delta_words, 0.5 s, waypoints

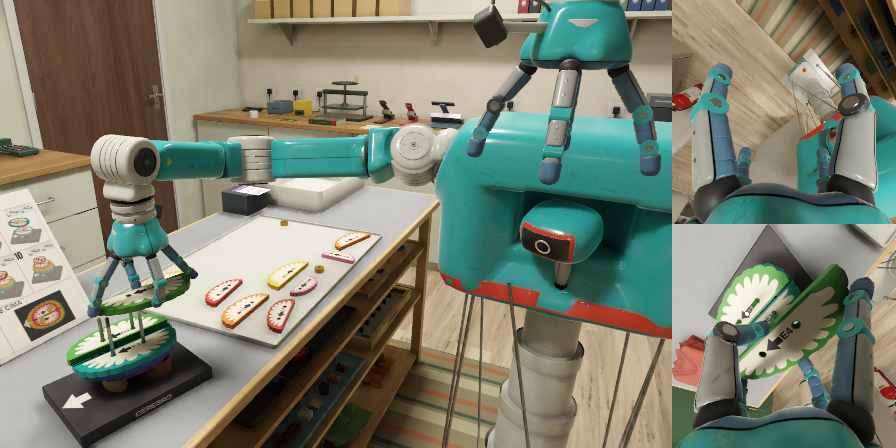R -297 367 674, 0 100 0, 73 0 -68, 48, tips 0 -29 122, 84 0 118, 0 32 122, -80 0 119. L 203 91 435, 0 100 0, -89 0 46, 126, tips 0 73 123, 73 0 123, 0 -73 123, -73 0 123. Base. Camera 550, 0 35 94, 100 -1 0

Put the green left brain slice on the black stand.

R left 1 down 1 near 2 ccw 1 close 14t500533481i501500500m500453468r505500502 L left 2 down 1 near 3 tipaway 0 B529499505
